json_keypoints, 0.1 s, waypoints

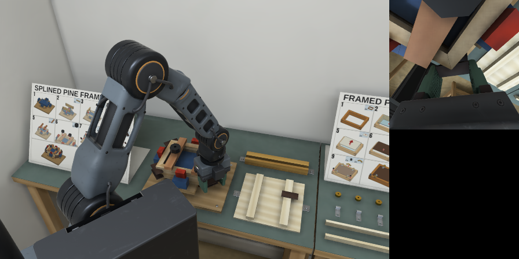R 112 -359 100, 1 1 -100, -11 -99 -1, 51. Base. Camera -496 62 882, 68 -41 -61, -55 -84 -4
{"arm": {"points": [110.7, -360.3, 220.1, 115.8, -324.2, 100.4, 108.0, -394.7, 99.8]}, "base": [0.0, 0.0, 0.000]}

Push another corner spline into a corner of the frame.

{"arm": {"points": [114.9, -360.1, 220.0, 119.0, -330.3, 99.9, 112.1, -390.9, 100.1]}, "base": [-0.4, 0.0, 0.000]}
